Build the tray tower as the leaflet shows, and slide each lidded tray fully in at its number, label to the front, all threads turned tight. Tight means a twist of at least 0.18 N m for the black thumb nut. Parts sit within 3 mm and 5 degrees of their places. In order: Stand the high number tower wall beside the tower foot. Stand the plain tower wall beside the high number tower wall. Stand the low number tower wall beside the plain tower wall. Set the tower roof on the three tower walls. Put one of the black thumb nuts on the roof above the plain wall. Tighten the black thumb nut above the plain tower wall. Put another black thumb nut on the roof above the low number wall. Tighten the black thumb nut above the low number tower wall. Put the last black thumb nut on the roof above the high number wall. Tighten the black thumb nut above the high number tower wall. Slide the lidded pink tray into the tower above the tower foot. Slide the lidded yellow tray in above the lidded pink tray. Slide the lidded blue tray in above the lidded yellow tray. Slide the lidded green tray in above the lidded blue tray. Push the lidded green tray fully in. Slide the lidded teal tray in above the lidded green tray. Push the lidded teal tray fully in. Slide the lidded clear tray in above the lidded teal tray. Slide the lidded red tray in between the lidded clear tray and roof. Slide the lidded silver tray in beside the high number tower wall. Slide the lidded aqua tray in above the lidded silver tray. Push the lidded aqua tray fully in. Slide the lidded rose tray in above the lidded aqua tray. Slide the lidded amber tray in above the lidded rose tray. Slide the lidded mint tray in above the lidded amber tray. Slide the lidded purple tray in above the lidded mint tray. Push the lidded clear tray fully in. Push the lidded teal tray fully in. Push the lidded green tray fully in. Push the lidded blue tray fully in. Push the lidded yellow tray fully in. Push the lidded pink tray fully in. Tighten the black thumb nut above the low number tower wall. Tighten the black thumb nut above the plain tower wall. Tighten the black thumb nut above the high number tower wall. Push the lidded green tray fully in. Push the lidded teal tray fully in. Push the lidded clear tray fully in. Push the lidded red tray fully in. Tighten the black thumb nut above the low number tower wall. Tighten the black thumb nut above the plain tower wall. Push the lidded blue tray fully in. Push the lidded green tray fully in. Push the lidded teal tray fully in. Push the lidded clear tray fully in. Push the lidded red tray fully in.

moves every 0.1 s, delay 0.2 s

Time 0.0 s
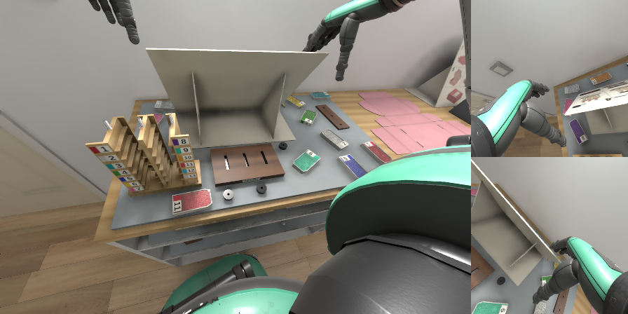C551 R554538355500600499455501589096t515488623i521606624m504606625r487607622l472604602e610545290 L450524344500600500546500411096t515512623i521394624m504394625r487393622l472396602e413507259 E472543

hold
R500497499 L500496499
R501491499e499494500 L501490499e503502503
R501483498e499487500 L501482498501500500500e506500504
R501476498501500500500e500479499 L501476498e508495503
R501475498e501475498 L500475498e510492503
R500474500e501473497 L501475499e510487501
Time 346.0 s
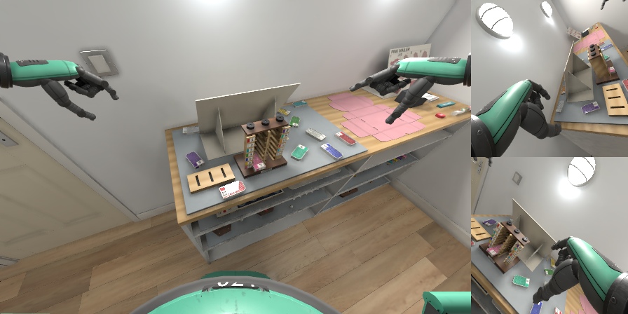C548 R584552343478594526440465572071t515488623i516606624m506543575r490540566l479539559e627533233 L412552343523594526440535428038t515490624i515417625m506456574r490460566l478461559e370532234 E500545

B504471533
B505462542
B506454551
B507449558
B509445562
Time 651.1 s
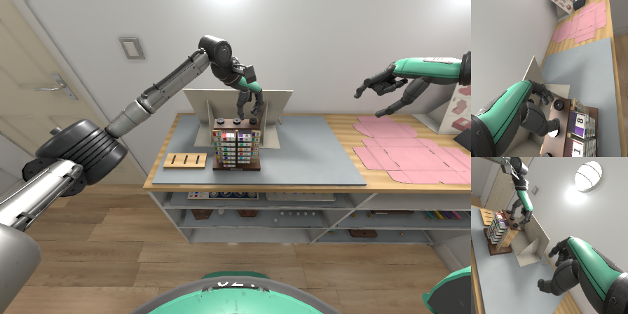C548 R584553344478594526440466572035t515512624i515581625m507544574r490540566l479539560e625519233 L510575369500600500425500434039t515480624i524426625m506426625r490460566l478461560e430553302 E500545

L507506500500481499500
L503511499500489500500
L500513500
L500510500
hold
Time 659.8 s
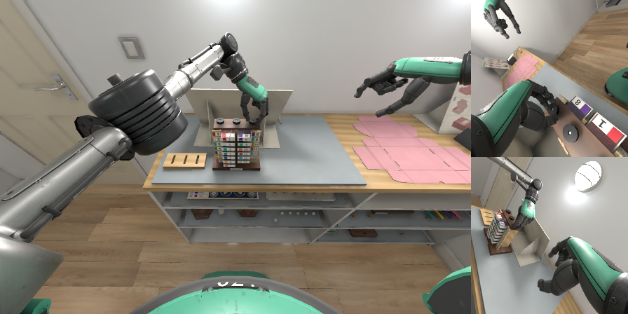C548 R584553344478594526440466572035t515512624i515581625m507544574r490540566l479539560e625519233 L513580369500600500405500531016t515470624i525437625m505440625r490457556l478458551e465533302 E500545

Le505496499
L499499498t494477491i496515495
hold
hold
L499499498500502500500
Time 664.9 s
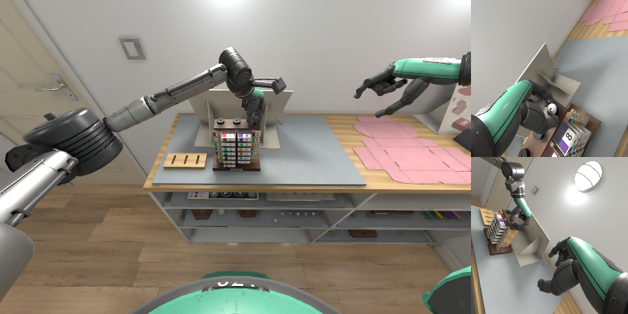C548 R584553344478594526440466572035t515512624i515581625m507544574r490540566l479539560e625520233 L513581369500600501452500412025t515473624i524434625m506434625r490459566l478461560e430547303 E500545

Lt500501500i500499500m501500500
Lt501491498i499504499m500504498r500500499l501500499
Lt502481494i498508497m499509496r500500497l501500497
Lt502474491i498513496m499512495
Lr500500497l501500497
Lt502476491i498513496m500513495r500500497l501499497
L500499500500501500500
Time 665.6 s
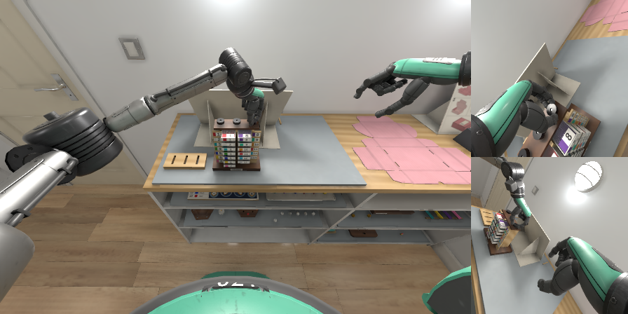C548 R584553344478594526440466572035t515512624i515581625m507544574r490540566l479539560e625520233 L513581368500600501452500412018t516470624i524437625m506436625r490459563l479461557e430547303 E500545

L500499500500510500500r500500497l500500498
L500499500499519500500l500500498
L500499499499523500500t500475491r500499497l500500498
L500499499500523500500
L500499499500521500500t497475491m500510496l500499499
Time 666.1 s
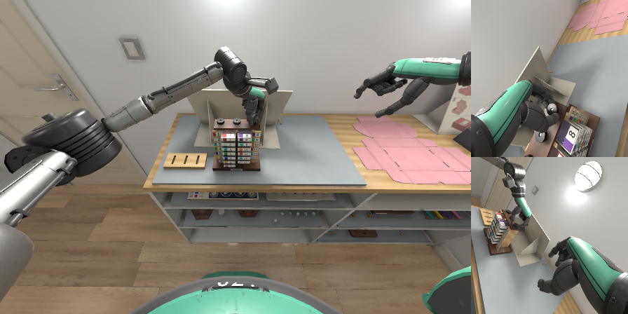C548 R584553344478594526440466572035t515512624i515581625m507544574r490540566l479539560e625520233 L513580369499600500437500422018t519470624i523436625m506438625r490460559l479460553e430548303 E500545

L501499499500519500500r499499498l500499499
L501499499500512499500
Lt496475490i499514495m500507496r500499499l500499499
hold
hold
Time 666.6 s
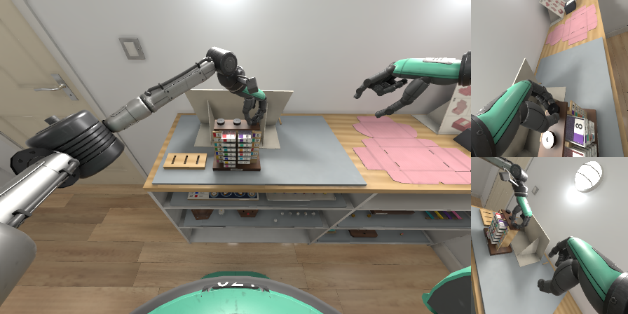C548 R584553344478594526440466572035t515512624i515581625m507544574r490540566l479539560e625520233 L513580369500600500417500445017t519470624i523436625m506441624r490458556l478459551e430549302 E500545

L501500499500521501500t494475490m500506497r500499499
L501500499500539501500
L501499499500531500500
hold
Lt493476491i498517495m500505498
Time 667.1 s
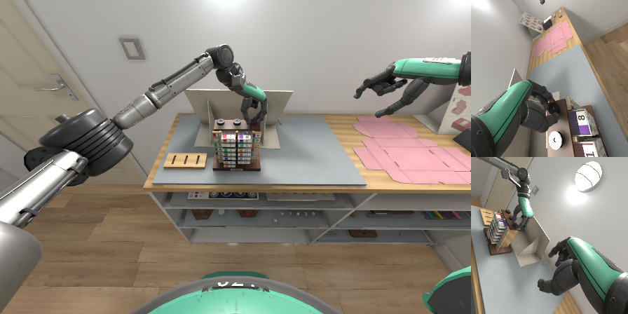C548 R584553344478594526440466572035t515512624i515581625m507544574r490540566l479539560e626520233 L513580369500600500403500475017t519469624i524434625m506441624r490457556l478459551e435548303 E500545

hold
L501500498t492476491m500504498
L501500499500504501500
L501500499500508501500
L501500499500508500500t491476490
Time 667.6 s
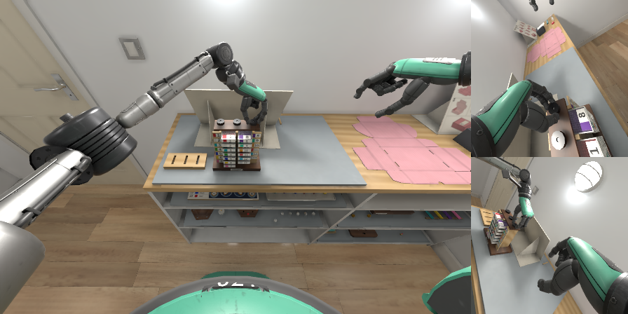C548 R584553344478594526440466572035t515512624i515581625m507544574r490540566l479539560e626520233 L513580368500600500402500479017t519470624i524434626m506441624r490457556l478459551e437548304 E500545

hold
hold
Lt495482494i498513496m500502499
Lt497494499i499504499m500501500
L501500499500501501500t500501500i500499500m500499500
Lt499501500
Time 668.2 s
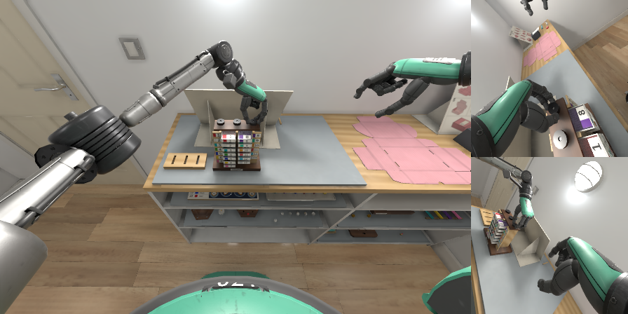C548 R584553344478594526440466572035t515512624i515581625m507544574r490540566l479539560e626520233 L513580368500600500401500487017t519470624i524434626m506441624r490457556l478459551e439547304 E500545

Lt499501500i500498500m500497500
Lt499502500i500497500m500497500
Lt498505500i500494500m500491501r500501501l500501501
Lt496508500m501487501r500501502l501502503
L499499500t496505500i500497500m501487501r500501505l501502505
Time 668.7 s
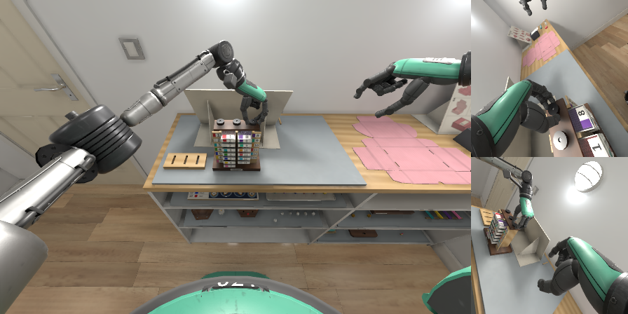C548 R584553344478594526440466572035t515512624i515581625m507544574r490540566l479539560e625520233 L513580368500600500401500488022t520473624i524432626m505439624r490457556l478459551e439547304 E500545

Lm501494501r500501504l500501504
L499499500500497500500m500500501r500501507
L500500500500483500500m500502500l500500502e484501499
L500500500500467500500i500501500r500501505
L499500499501459500500l501500502
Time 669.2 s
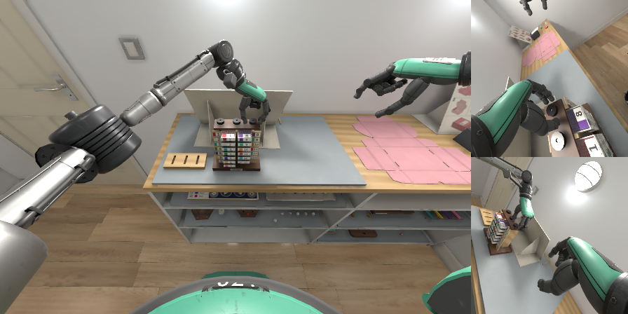C548 R584553344478594526440466572035t515512624i515581625m507544574r490540566l479539560e625520233 L513580368499600500401499483037t515479624i524427626m506427626r490459563l478461556e436547304 E500545

L500499499501457499500
L501499499500457499500l500500502
L501499500500460499500
L501499501500475499500
L500500500500491500500
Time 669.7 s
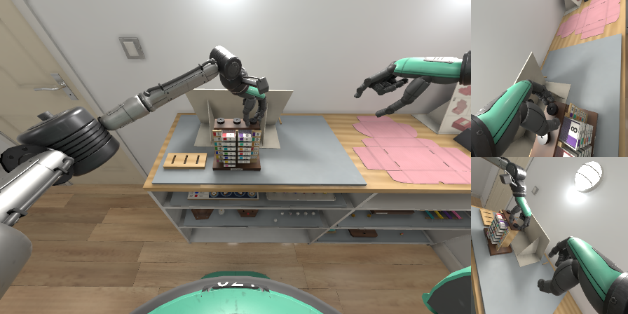C548 R584553344478594526440466572035t515512624i515581625m507544574r490540566l479539560e626519233 L513580368499600500434500425036t515479624i524428626m506428625r491460566l479461558e429547303 E500545

hold
L500499500
L500499500
hold
L502500500
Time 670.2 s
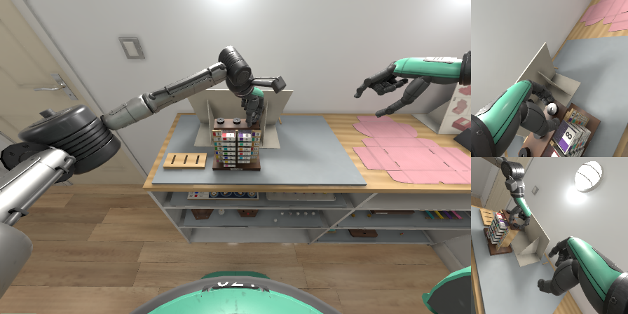C548 R584553344478594526440466572035t515512624i515581625m507544574r490540566l479539560e625519233 L513580368500600500452500412036t515479624i524428626m506428625r491460566l478461559e430546303 E500545

L503501500t500497500i500505499m500502500
Lt500495500i500507499m500504500
Lm500504500
Lt500495500i500504500m500504500
Lt500496500i500504500m500504500
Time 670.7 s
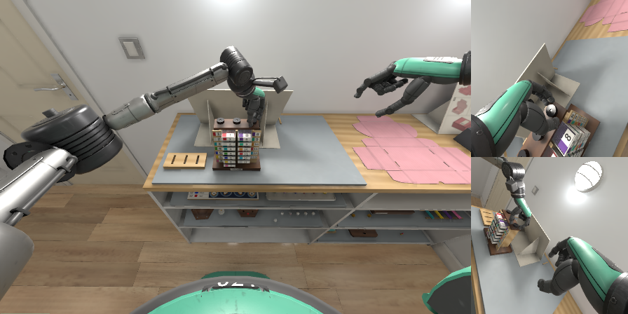C548 R584553344478594526440466572035t515512624i515581625m507544574r490540566l479539560e625519233 L514580368500600500452500412031t515477624i524432625m506429625r491460566l478461559e431546303 E500545

Lt499496500m500504500
Lt499496500i500504500m500504500
Lt499500500i500504500m500499500
Li499504500m500499500
Lt501490497i499503499m500505498r500500499
Lt502479494i498507497m500510497r500500497l501500497
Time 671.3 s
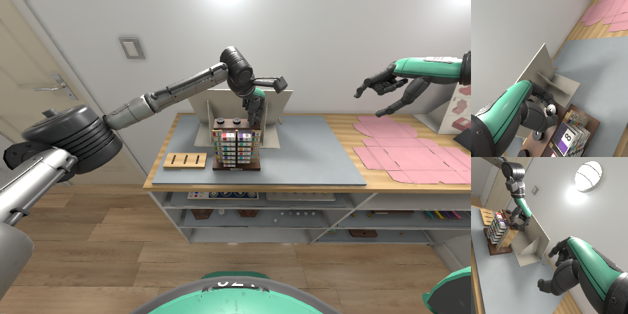C548 R584553344478594526440466572035t515512624i515581625m507544574r490540566l479539560e625519233 L514580368500600500452500412021t515472625i524439626m506434625r491460566l478461559e431546303 E500545

Lt502483495i499506497m500508497
Lt501482494i499507497m499508497r500500497
Lt501482494m499509497r500500497l501500498
L500499500500501500500i498508498l500500498
L500499500500509500500t502481494r500500497l500500498
L499499500500518500500i498508497m500510496r499500497l500500498
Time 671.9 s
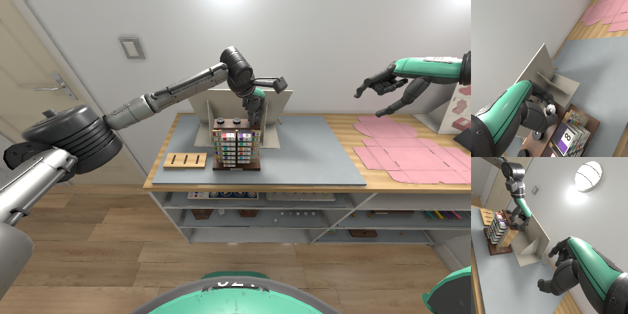C548 R584553344478594526440466572035t515512624i515581625m507544574r490540566l479539560e625519233 L514580368500600500452500412017t515470624i524439625m506435625r491460562l479461556e430546303 E500545

L499499499500523500500t501480493i499509497l500499498
L500499499500524500500r500499497l500499498
L500499499500522500500t498478492i498512496m500510496r500499498
L500499499500519500500t496476491i498514495m500510496l500499499
L500499499500511500500t494476491r500499499l500499499e501498500
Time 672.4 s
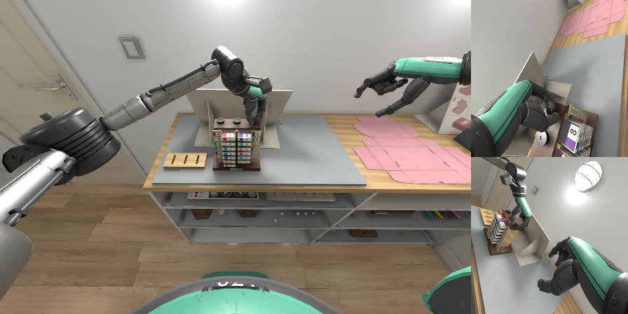C548 R584553344478594526440466572035t515512624i515581625m507544574r490540566l479539560e625519233 L514580368499600500428500431016t520469624i524438625m506437625r490460558l479460553e429547302 E500545

Lt492476490i498514495
L500499499500501500500t491476490r500499499l500499499
hold
L500499499500502500500
L500499499500508500500t490477491r499498499
